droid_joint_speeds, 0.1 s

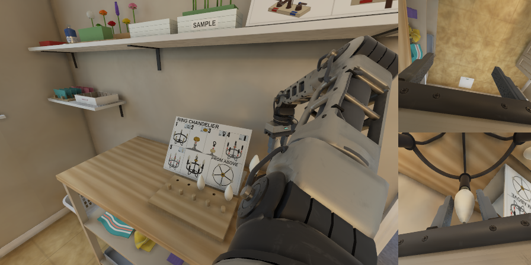R joints 27 126 -83 69 -37 64 158, 70 -731 1056, 0 -2 -100, 71 70 -1, 43. L joints 149 14 -119 75 -34 98 -130, 398 66 1327, 0 0 -100, 0 100 0, 110. Torso joints 478. Base. Head -62 24. Camera 83 -82 1386, 43 -81 -41, -88 -47 0

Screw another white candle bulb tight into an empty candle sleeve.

[0.05, -0.01, 0.01, -0.02, -0.05, 0.04, -0.23, 0.56, 0.00, 0.00, 0.00, 0.00, 0.00, 0.00, 0.00, 0.00, 0.000, 0.000, 0.000, 0.00, 0.00, 0.00]
